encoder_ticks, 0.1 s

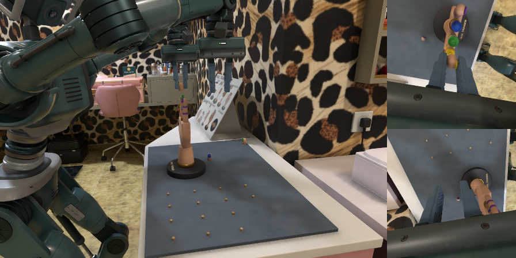R joints 113 31 -94 76 -73 103 -44, 521 -179 300, 0 0 -100, -100 0 0, 27. L joints 112 17 -88 87 113 -91 -18, 440 -2 290, 0 -14 -99, -100 0 0, 16. Torso joints 376. Base. Camera 355 -815 386, 14 95 -29, 99 -16 -3
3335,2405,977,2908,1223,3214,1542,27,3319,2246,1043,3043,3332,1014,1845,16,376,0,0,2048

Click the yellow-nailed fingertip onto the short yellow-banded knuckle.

3334,2405,977,2908,1223,3214,1542,27,3313,2247,1038,3052,3322,1021,1848,0,376,0,0,2048
